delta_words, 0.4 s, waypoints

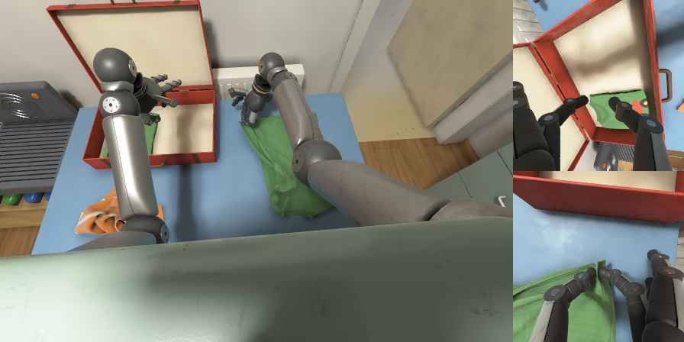R -44 681 542, -38 92 -8, -25 -2 97, 0, tips 0 -11 145, 23 78 145, 0 7 147, -23 81 144. L -298 555 476, -3 94 33, -35 30 -89, 30, tips 0 25 145, 23 -103 129, 0 -23 146, -23 -103 129. Base. Head -5 64. Camera 734, 0 90 44, 100 0 0

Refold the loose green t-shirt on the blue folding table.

R right 9 up 11 away 5 tipnear 4 cw 6 tipleft 12 close 1t500513494i500500500m500479489r500497501 L right 0 open 1t500500500i500500500m500499500r500500500 B500500500
